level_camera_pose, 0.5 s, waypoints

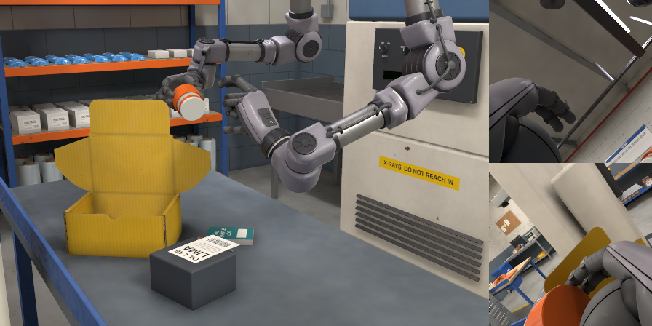R -142 198 1375, 37 26 -89, -92 -3 -39, 59, tips 14 10 124, 24 84 126, 5 85 125, -12 43 55, -28 40 51. L -37 193 1184, -76 4 65, 2 100 -5, 80, tips 15 1 125, 25 -94 125, 5 -94 125, -11 -40 66, -27 -38 59. Base. Camera 505, 0 26 97, 100 1 0
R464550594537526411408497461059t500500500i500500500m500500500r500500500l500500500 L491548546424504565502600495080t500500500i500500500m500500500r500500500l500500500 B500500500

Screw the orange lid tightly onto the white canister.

R475539580563518424432467435045t504539491i498480498m500480496 L490543562436483575476597502080i500500501
